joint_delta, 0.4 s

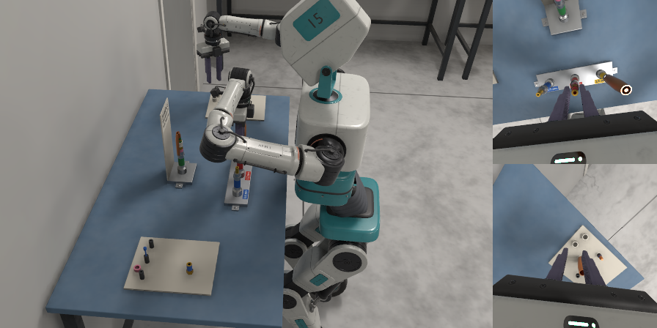R joints 110 52 -109 55 -78 94 -129, 546 -486 960, 0 0 -100, -76 -65 0, 35. L joints 105 15 -82 108 -73 97 -81, 338 5 991, 0 0 -100, 6 -100 0, 25. Torso joints 304. Base. Camera 78 1370 2008, 13 -77 -62, -98 -18 1

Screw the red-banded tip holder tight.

R499500500500500499500500 L548505451500532455976500 B500500500
